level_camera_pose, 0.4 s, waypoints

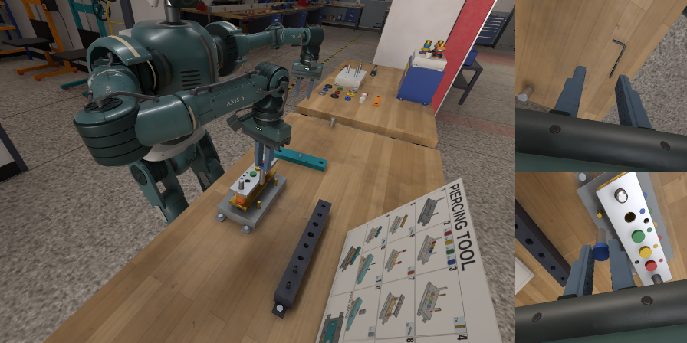R 36 365 512, 0 100 -1, -73 1 68, 18. L 203 349 982, 0 100 0, -97 0 23, 35. Base. Camera 549, 4 61 79, 100 -6 0
R509591378500600499427501568018 L551587495500600500403500523035 B500500500

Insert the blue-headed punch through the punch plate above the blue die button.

R500593385499600501427499568009
